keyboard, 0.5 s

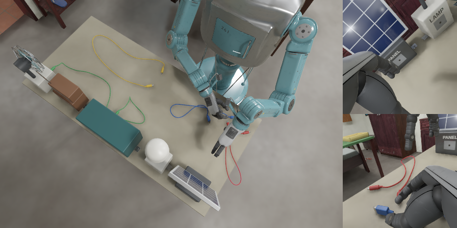R 279 1042 385, 78 62 -12, -15 0 -99, 12, tips 15 27 125, 15 66 126, 7 44 75. L 228 970 226, 0 100 0, 57 0 82, 96, tips 15 12 123, 21 -106 124, 4 -106 125. Base. Camera 1841, 1 94 34, 100 -1 0

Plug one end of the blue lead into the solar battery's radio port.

R> d26 f21 s11 x9 thumb 0 6 0 index 1 -7 0
